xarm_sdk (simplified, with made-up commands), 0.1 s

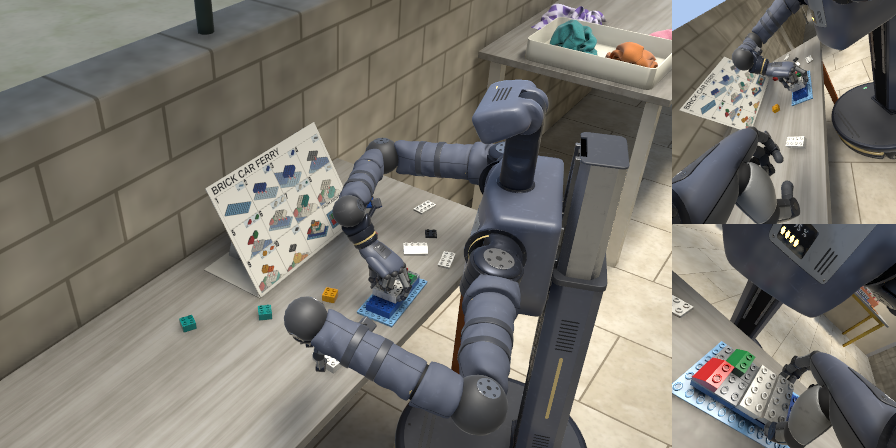R 304 59 52, 1 1 -100, -96 28 0, 57, tips 15 10 124, 24 82 125, 7 82 125, -10 43 56, -22 42 51. L 359 420 162, 0 0 -100, -17 99 0, 15, tips 17 -26 107, 17 -68 108, 6 -44 74, -10 -40 66, -21 -39 60. Base. Camera 71 1384 1177, 22 -79 -57, -96 -26 0
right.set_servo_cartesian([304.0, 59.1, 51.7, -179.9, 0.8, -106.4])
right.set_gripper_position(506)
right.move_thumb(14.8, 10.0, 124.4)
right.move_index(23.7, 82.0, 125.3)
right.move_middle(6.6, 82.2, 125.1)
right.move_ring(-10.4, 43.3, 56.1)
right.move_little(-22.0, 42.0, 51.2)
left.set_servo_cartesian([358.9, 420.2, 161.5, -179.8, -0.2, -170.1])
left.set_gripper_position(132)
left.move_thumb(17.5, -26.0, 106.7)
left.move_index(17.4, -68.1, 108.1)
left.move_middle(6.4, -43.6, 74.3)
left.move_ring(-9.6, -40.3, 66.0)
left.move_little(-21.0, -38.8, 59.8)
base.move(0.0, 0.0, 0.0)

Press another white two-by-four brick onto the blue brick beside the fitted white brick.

right.set_servo_cartesian([304.4, 58.3, 48.5, -179.9, 0.9, -106.3])
right.set_gripper_position(373)
right.move_thumb(18.7, 52.0, 113.4)
right.move_index(21.8, 59.1, 121.3)
right.move_middle(5.9, 60.4, 119.2)
right.move_ring(-10.7, 43.6, 56.0)
right.move_little(-21.5, 41.5, 51.4)
left.set_servo_cartesian([359.0, 420.0, 161.8, -179.8, -0.2, -170.1])
left.set_gripper_position(130)
left.move_thumb(17.4, -26.0, 106.7)
left.move_index(17.4, -68.2, 108.1)
left.move_middle(6.4, -43.6, 74.4)
left.move_ring(-9.6, -40.3, 65.5)
left.move_little(-20.7, -38.7, 59.8)
